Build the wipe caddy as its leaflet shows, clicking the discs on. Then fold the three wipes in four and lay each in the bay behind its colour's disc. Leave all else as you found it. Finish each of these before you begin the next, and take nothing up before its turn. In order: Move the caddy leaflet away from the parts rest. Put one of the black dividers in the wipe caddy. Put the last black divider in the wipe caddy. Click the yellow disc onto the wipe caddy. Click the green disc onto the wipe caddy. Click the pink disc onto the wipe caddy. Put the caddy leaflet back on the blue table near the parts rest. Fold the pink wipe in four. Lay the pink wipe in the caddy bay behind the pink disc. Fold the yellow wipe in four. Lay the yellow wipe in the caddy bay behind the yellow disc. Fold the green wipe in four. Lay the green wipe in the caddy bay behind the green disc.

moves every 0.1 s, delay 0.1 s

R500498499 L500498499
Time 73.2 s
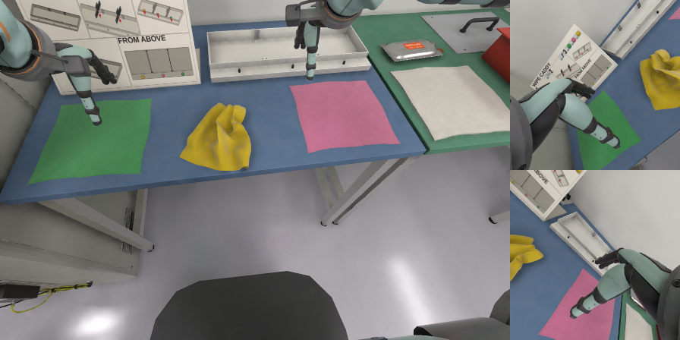C559 R527569352500600500489500599081t513490603i518589604m503589605e598518297 L437571324500600500512500401081t513510603i518411604m503410605e382559265

R500496499 L501496499e499495499
R501492498e499495499 L501492498e496481495
R501486497501500500500e499489498 L500486497501500500500e496471492
R501481497e497484497 L500480497e497467491
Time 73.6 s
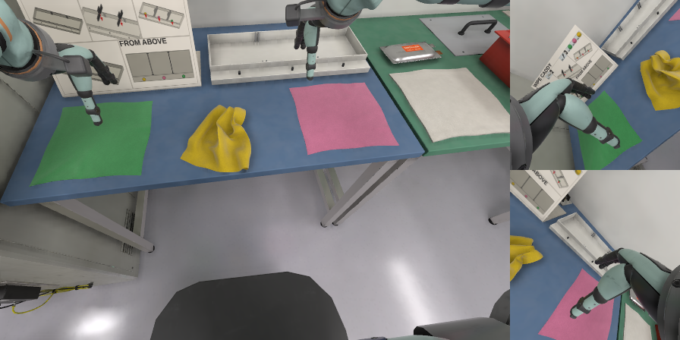C559 R527569353500600500489500599081t513490603i518589604m503589605e598518297 L437571325500600500512500401081t513510603i518411604m503410605e381554264

R500476498e496480496 L501476498e499465492
R500473499e496478496 L501473498e501464493
R500474499e496477495 L500474499e501466494
R501479499e497481496 L500479500e502474496
